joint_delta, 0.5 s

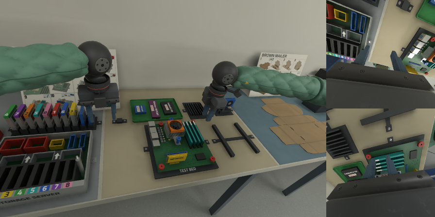R joints 88 45 -87 120 -90 92 -14, 652 -127 934, 0 0 -100, -100 1 0, 29. L joints 110 63 -106 123 98 -86 -115, 633 302 982, 0 0 -100, 11 -99 0, 60. Torso joints 586. Base. Camera 208 247 1380, 72 -27 -64, -23 -96 14

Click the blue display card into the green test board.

R493562504397489495339500 L496500498501495504500500 T505 B500500500
